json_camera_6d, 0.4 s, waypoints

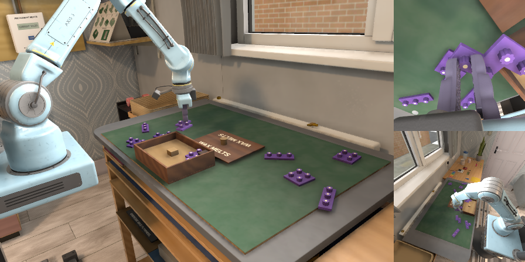R -41 -50 1077, 8 93 36, 13 35 -93, 12. Base. Camera 431, -8 -93 -37
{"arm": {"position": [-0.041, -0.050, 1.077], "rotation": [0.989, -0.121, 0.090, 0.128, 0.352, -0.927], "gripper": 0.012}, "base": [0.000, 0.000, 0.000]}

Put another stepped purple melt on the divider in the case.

{"arm": {"position": [-0.045, -0.007, 0.919], "rotation": [0.992, -0.039, -0.124, -0.101, 0.368, -0.924], "gripper": 0.009}, "base": [0.000, 0.000, 0.000]}
